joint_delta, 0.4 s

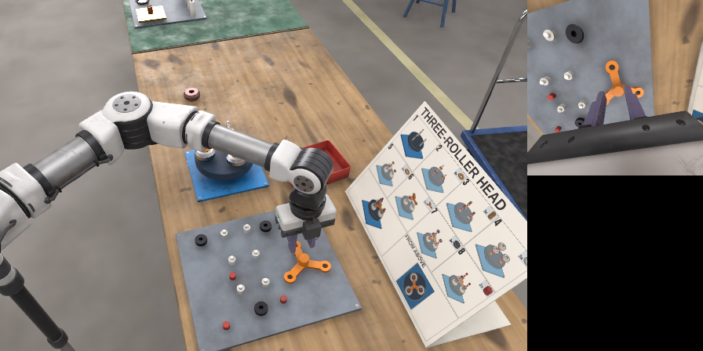R joints -57 93 93 84 87 88 47, 801 156 65, 0 0 -100, 96 28 0, 33. Torso joints 632. Base. Camera 706 -386 842, 2 69 -72, 100 -2 1

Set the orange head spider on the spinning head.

R514496504497506491478500 B500500500
